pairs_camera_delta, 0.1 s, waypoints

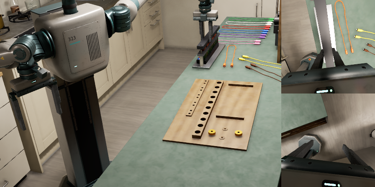R -348 86 1409, 11 88 47, -78 37 -50, 128. L 372 -308 2275, 12 87 48, 90 11 -42, 35. Base. Camera 960, -11 -88 -47

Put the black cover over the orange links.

R: position x=+0 y=+0 z=+0 rotation rx=+0.0 ry=+0.0 rz=-0.1 | L: position x=+2 y=+10 z=+6 rotation rx=+0.1 ry=+0.0 rz=-0.1 grip=-35 | base forward=-1 left=+0 turn_left=+0.0
